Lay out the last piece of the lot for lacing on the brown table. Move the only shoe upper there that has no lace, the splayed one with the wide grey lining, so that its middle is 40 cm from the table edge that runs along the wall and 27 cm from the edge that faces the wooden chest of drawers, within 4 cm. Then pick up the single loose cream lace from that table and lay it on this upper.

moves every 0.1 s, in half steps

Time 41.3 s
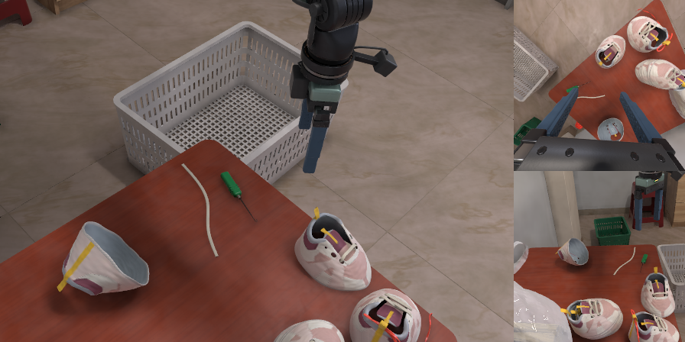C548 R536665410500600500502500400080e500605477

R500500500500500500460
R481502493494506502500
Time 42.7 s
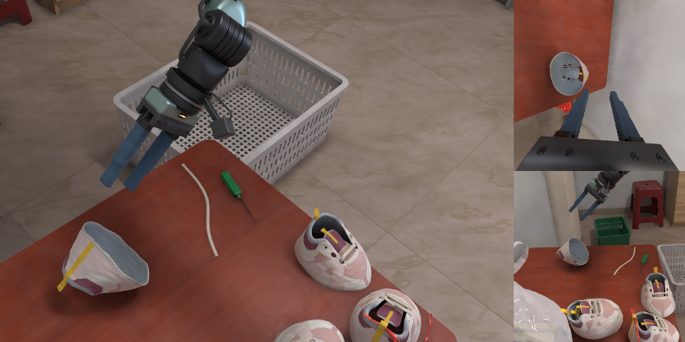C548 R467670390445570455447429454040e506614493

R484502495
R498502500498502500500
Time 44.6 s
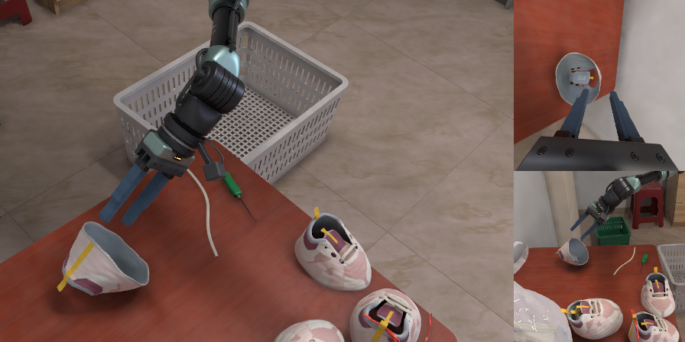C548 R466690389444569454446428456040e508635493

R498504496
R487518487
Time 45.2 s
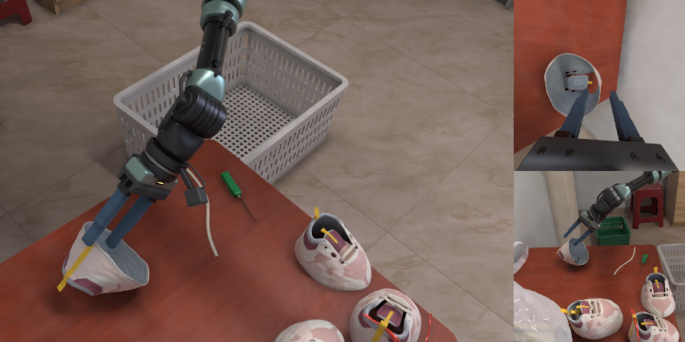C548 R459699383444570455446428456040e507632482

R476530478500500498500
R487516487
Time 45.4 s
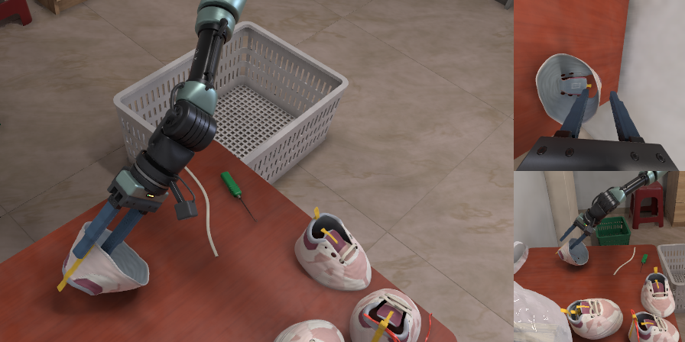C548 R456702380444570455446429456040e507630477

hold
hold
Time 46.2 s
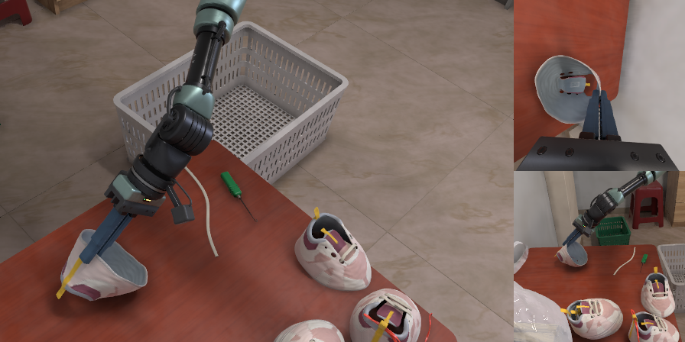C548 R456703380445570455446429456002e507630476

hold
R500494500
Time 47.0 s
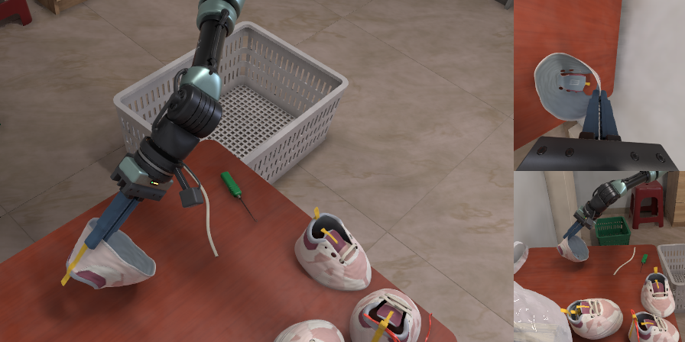C548 R458694380445570455446429456002e506631481

hold
hold
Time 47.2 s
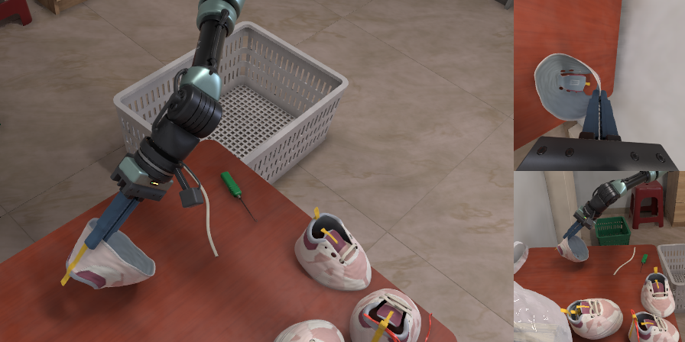C548 R458694380445570455446429456002e506631481

hold
hold
R530504502506500494500
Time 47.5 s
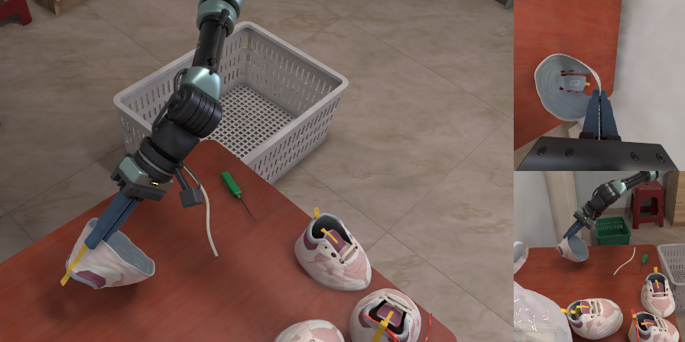C548 R458694380445570455446429456002e506631481

R564508504509500487500
R591512506513500483500
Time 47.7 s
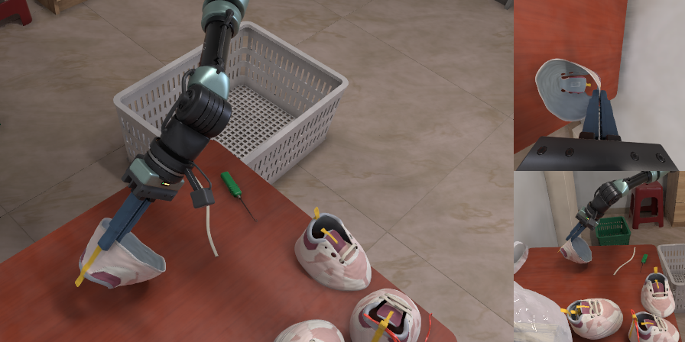C548 R465695380448574457442433453002e508632481

R609516509517500481500
R617518508519500479500e519504481
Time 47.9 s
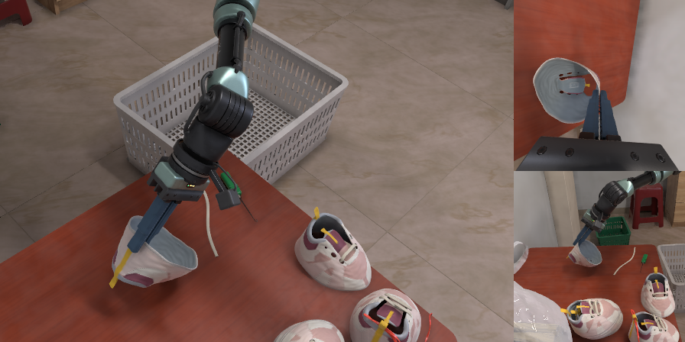C548 R477696381454580462438440449002e511634480

R613520508519500479500e514498475
R591530508515500481500e516498475
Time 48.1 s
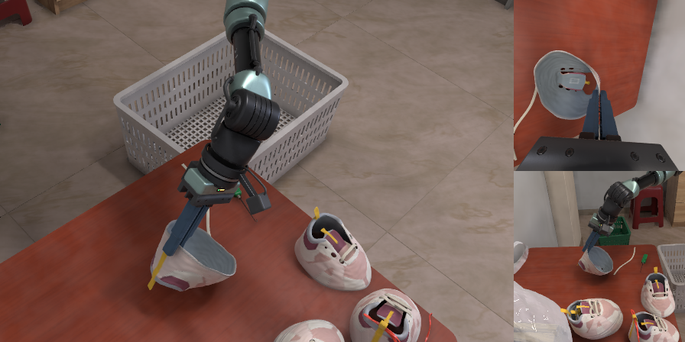C548 R490698382460586468434449446002e513634477

R569544505511500485500e519500479
R538548503505500492500e513502483
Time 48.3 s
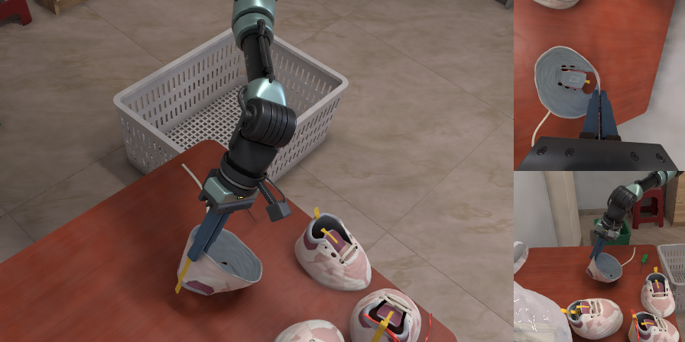C548 R498703383465589472431455443002e515634475

R514544501502500496526
R502526500
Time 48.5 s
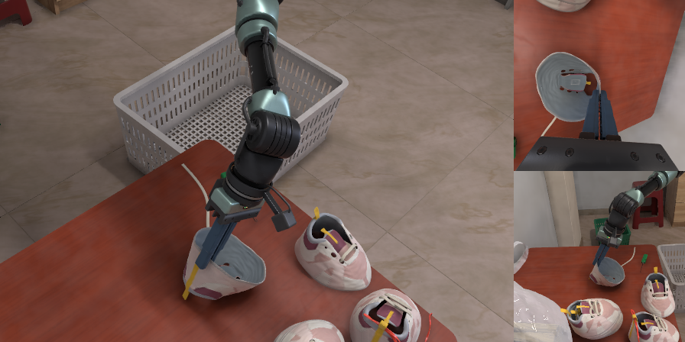C548 R500708383467590473430457443005e516634474

hold
hold
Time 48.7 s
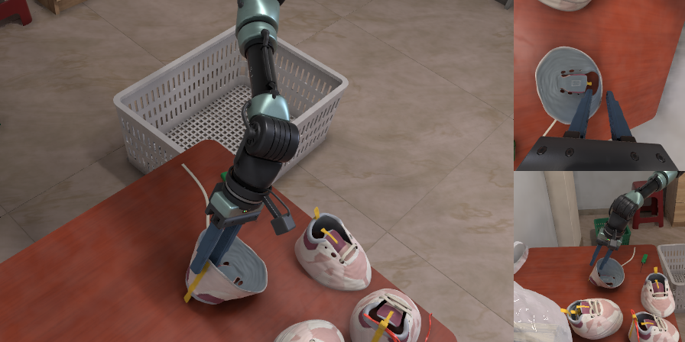C548 R500709383467590473430457443028e516634473

hold
hold
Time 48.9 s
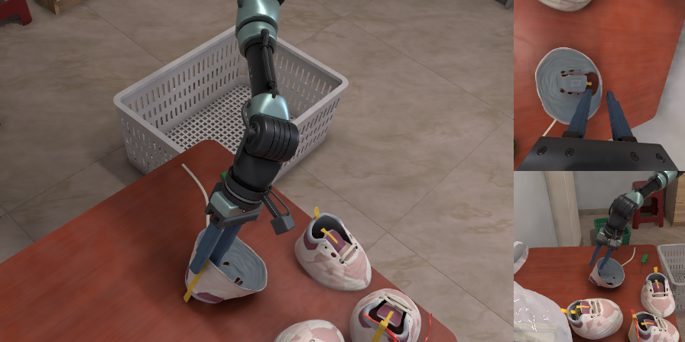C548 R500709383467590472430457443028e516634474

hold
R509474507
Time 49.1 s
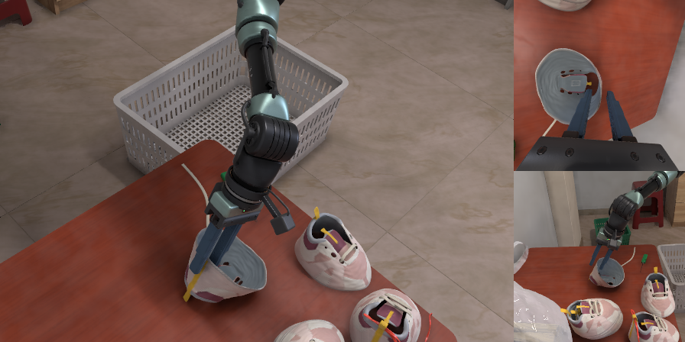C548 R500709383467590472430457443028e516634474

R519448521500502500500
R521442545504508494500
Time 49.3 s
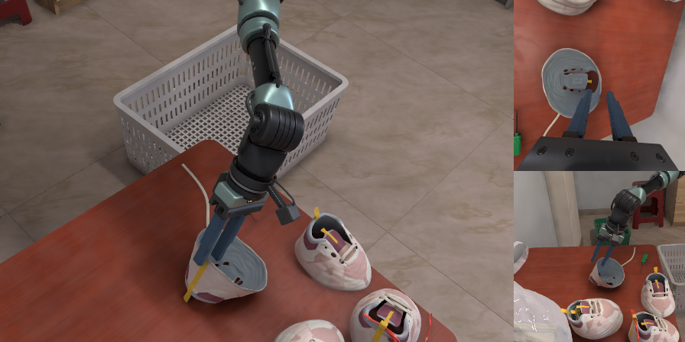C548 R502703385467590472430457444028e517636477

R515448571509516487500e509520549
R503472600512524477500e520524559
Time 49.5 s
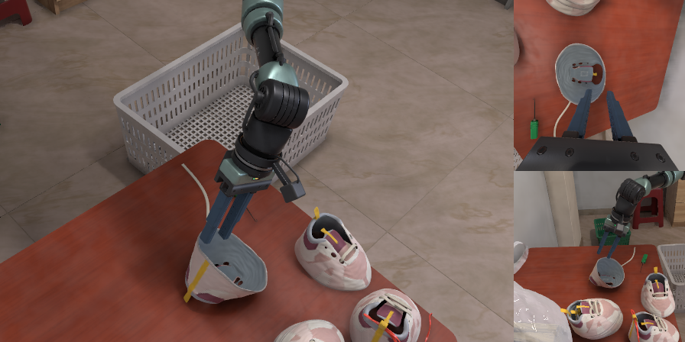C548 R504697392470592477425462447028e518638483

R490496621516532469500e537528566
R487508629520536467500e552528557
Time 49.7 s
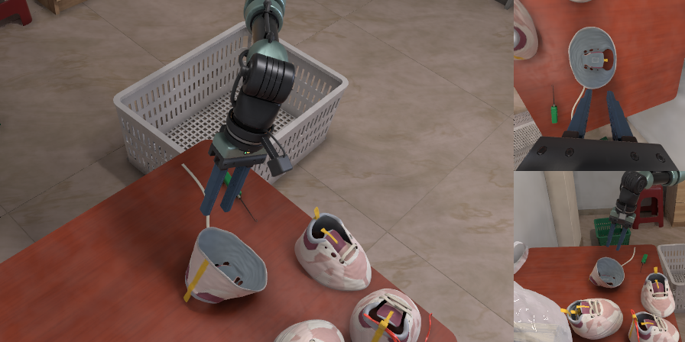C548 R503697406479596485415474454028e522641490

R489516625520534469500e561524544
R493540605516528473500e564518526
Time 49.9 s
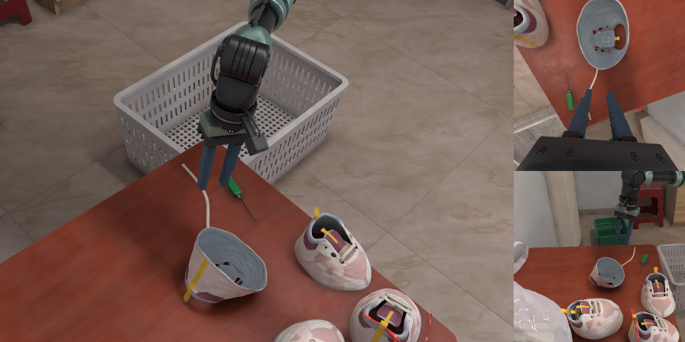C548 R501698419489599493407488465028e529644495

R495562580513522479500
R497568548509514487500
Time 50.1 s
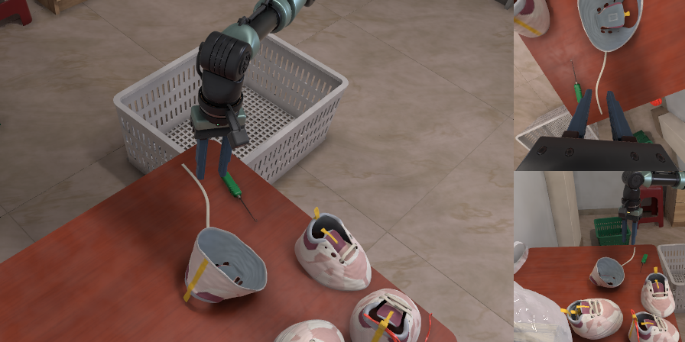C548 R501705428498600498404497473028e537646496

R499558518
R500532506
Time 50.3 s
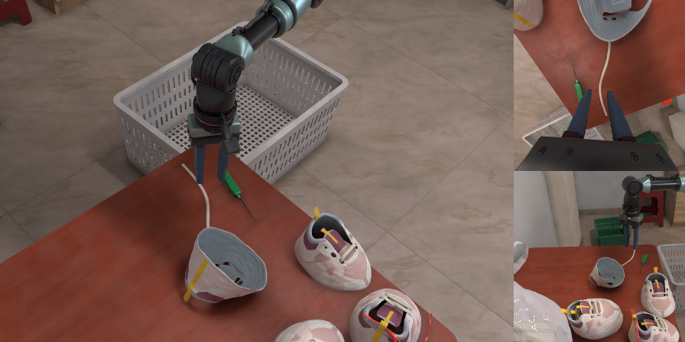C548 R501710430500600499403500475028e538646496

R500510502
hold
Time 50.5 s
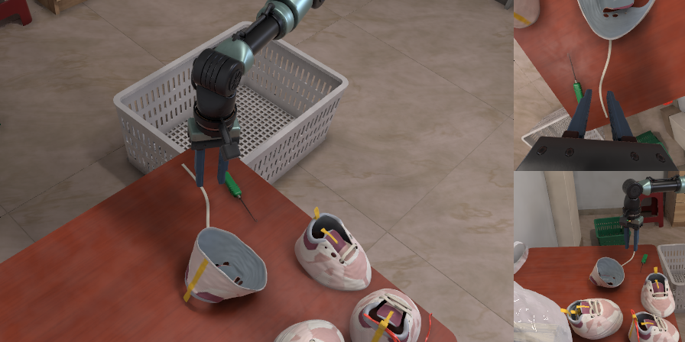C548 R501713431500600500403499475028e538646496

hold
R498520500
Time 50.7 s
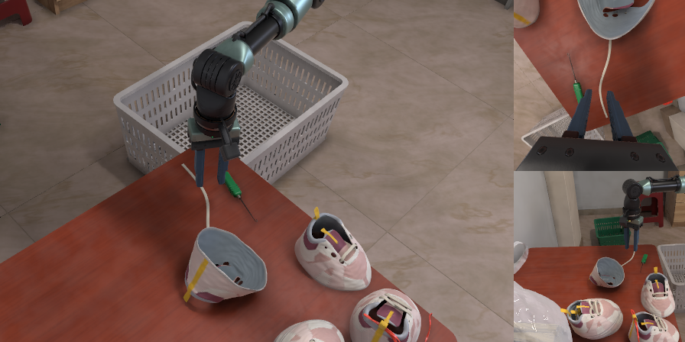C548 R501713431499600500403499475028e538646496

R496540498
R496550498
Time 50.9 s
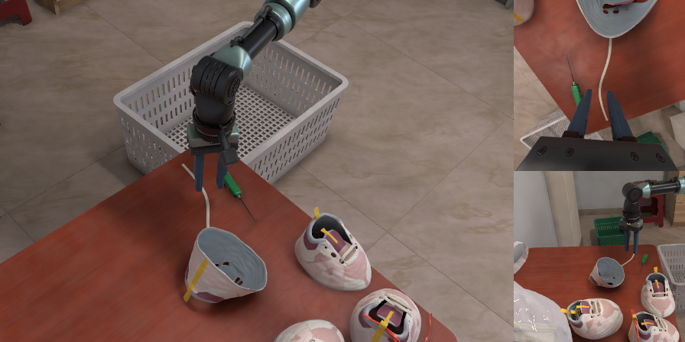C548 R500717431499600500403499475028e536646496

R496550498
R498540498
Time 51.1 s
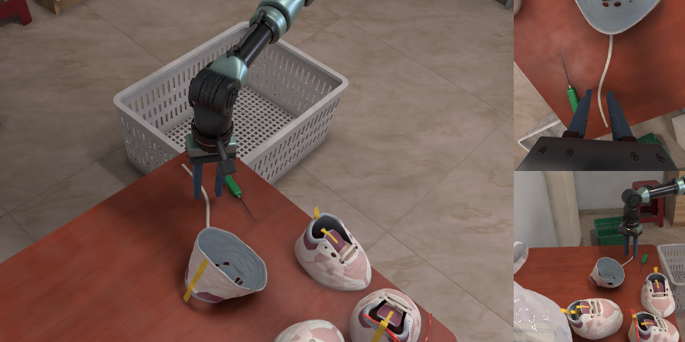C548 R500723431499600500403500475028e534645496

R500526500
R500512500
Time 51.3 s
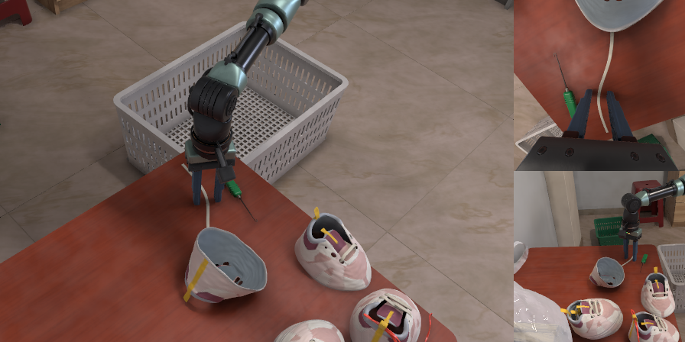C548 R500726431499600500403499475028e532645496

hold
hold
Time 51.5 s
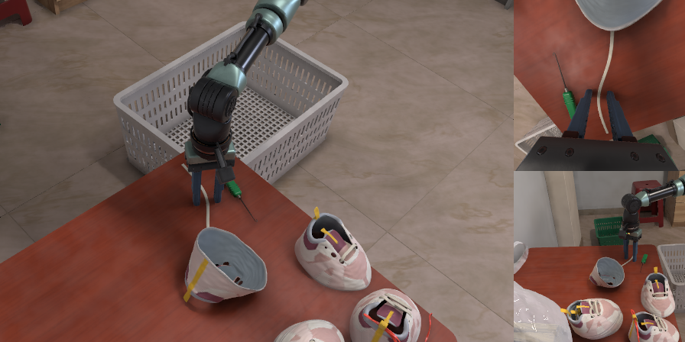C548 R500726431500600500403500475028e532645496

R500502500500502500472
hold
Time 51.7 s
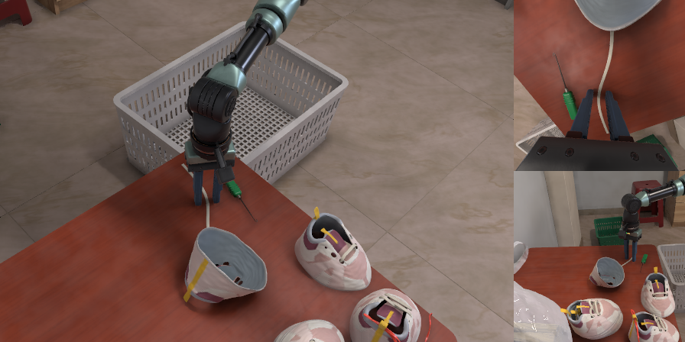C548 R500726431500600500403500476016e532645496

hold
hold
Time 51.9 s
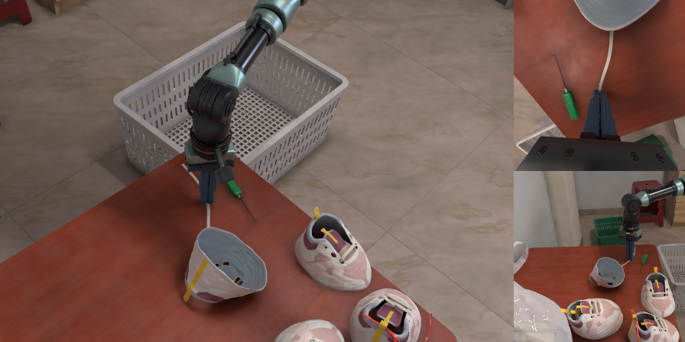C548 R500726431500600500403500476001e532645496

hold
hold
R500488500500498502500
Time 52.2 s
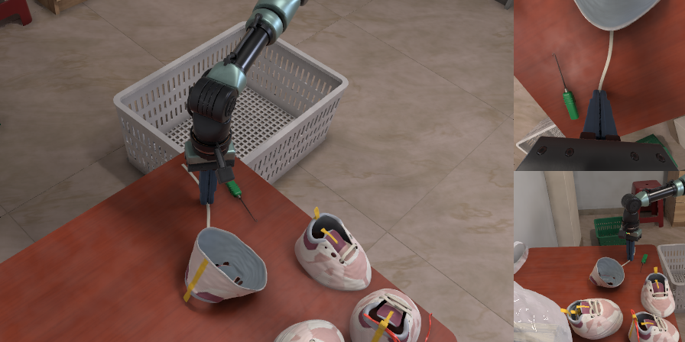C548 R500726431500600500403500476001e532645496

R500462498498496504500
R500432498498494506500
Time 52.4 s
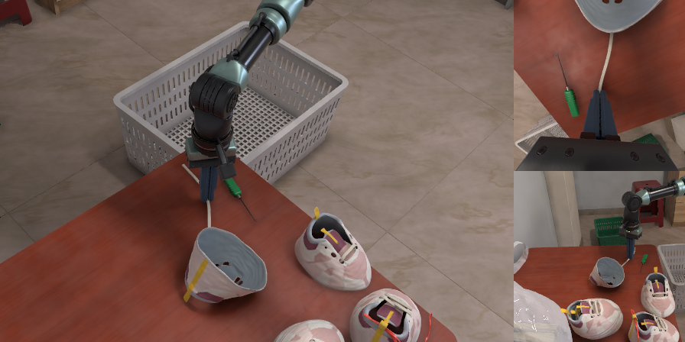C548 R500722430498600499403498474001e536645496

R500408498497492508500
R498396498497492510500e571502477
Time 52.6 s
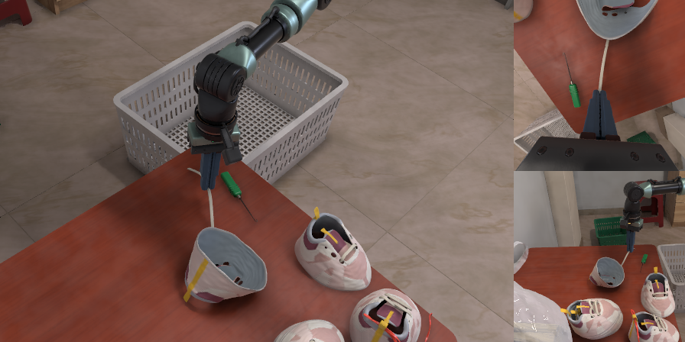C548 R500712430495600497404495471001e543646495

R498394498499492512500e541500483
R499404488499490510500
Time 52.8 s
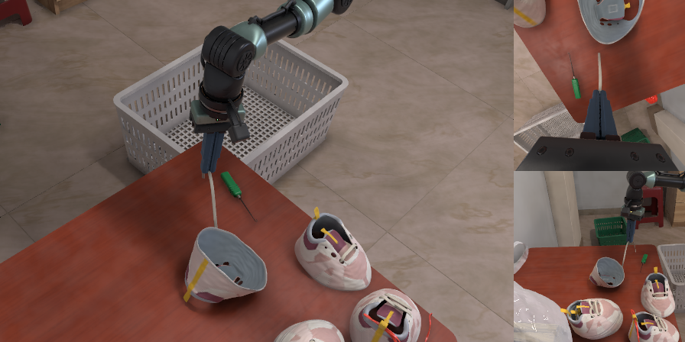C548 R499700430491600496406490469001e549646493

R504420472499486508500e404496531
R507436459499484508500e385486518
